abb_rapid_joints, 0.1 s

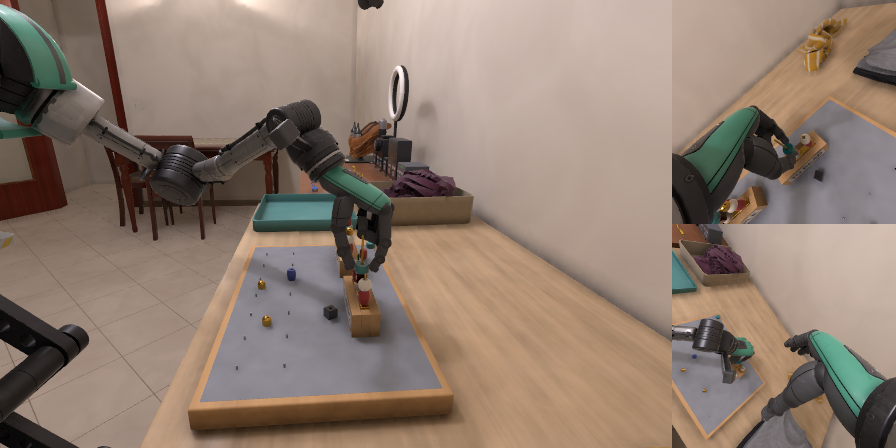R joints 109 19 -60 79 -105 93 -153, 552 4 426, 0 0 -100, 86 52 0, 96, tips 15 -12 123, 21 106 124, 4 106 125, -13 107 122, -28 104 102. L joints 53 25 -38 93 34 -77 31, 611 89 113, 0 -15 -99, -99 17 -3, 10, tips 15 -28 124, 15 -62 126, 6 -45 62, -10 -41 56, -22 -42 51. Torso joints 228. Camera 576 -359 319, -1 95 -32, 100 1 1
T_ROB_R: MoveAbsJ [108.7,18.8,-59.5,78.9,-104.7,92.7,-153.3], vmax, fine, tool0;
T_ROB_R: g_MoveTo 96.0;
T_ROB_R: Set_thumb [14.9,-12.0,123.1];
T_ROB_R: Set_index [21.1,105.6,124.2];
T_ROB_R: Set_middle [3.9,106.3,125.3];
T_ROB_R: Set_ring [-12.5,106.7,121.6];
T_ROB_R: Set_little [-28.1,104.4,102.2];
T_ROB_L: MoveAbsJ [52.6,24.9,-37.7,93.3,34.5,-76.5,31.1], vmax, fine, tool0;
T_ROB_L: g_MoveTo 10.1;
T_ROB_L: Set_thumb [15.1,-28.4,124.0];
T_ROB_L: Set_index [15.3,-62.4,125.7];
T_ROB_L: Set_middle [6.4,-44.8,62.3];
T_ROB_L: Set_ring [-10.1,-41.4,56.4];
T_ROB_L: Set_little [-21.8,-41.6,51.2];
Set_torso [228.3];

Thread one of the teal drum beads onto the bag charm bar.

T_ROB_L: MoveAbsJ [53.0,25.0,-37.5,93.7,34.8,-77.3,31.1], vmax, fine, tool0;
T_ROB_L: g_MoveTo 13.2;
T_ROB_L: Set_thumb [15.2,-27.1,124.1];
T_ROB_L: Set_index [15.3,-65.4,125.7];
T_ROB_L: Set_middle [6.4,-44.8,62.2];
T_ROB_L: Set_ring [-10.3,-41.0,56.2];
T_ROB_L: Set_little [-21.1,-40.7,51.9];
